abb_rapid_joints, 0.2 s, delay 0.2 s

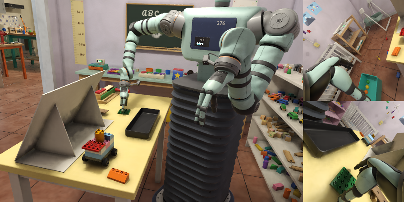R joints -35 83 -27 110 24 4 23, 174 -424 33, 0 -1 -100, 85 53 0, 53, tips 13 -5 104, 13 84 105, 5 37 63. L joints 28 -5 2 121 42 -135 52, 471 172 260, 0 0 -100, -100 0 0, 81, tips 13 10 103, 18 -89 104, 3 -90 105. Torso joints 293. Base. Camera 938 341 457, -75 -57 -33, -61 79 5
T_ROB_R: MoveAbsJ [-35.2,82.9,-26.7,110.4,23.5,4.1,22.8], vmax, fine, tool0;
T_ROB_R: g_MoveTo 53.0;
T_ROB_R: Set_thumb [12.6,-5.1,104.3];
T_ROB_R: Set_index [12.5,84.3,104.9];
T_ROB_R: Set_middle [5.0,36.6,62.7];
T_ROB_L: MoveAbsJ [28.1,-5.1,1.6,121.0,41.6,-135.2,52.4], vmax, fine, tool0;
T_ROB_L: g_MoveTo 80.6;
T_ROB_L: Set_thumb [12.7,10.3,103.3];
T_ROB_L: Set_index [17.8,-89.0,104.3];
T_ROB_L: Set_middle [3.4,-89.5,105.2];
Set_torso [293.0];
Set_base [0.0,0.0,0.0];

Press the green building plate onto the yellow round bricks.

T_ROB_R: MoveAbsJ [-29.8,80.1,-32.4,106.2,22.2,5.1,22.2], vmax, fine, tool0;
T_ROB_R: g_MoveTo 52.6;
T_ROB_R: Set_thumb [12.9,-5.9,104.3];
T_ROB_R: Set_index [13.0,83.5,105.3];
T_ROB_R: Set_middle [5.5,37.0,62.8];
Set_base [0.1,0.0,0.0];
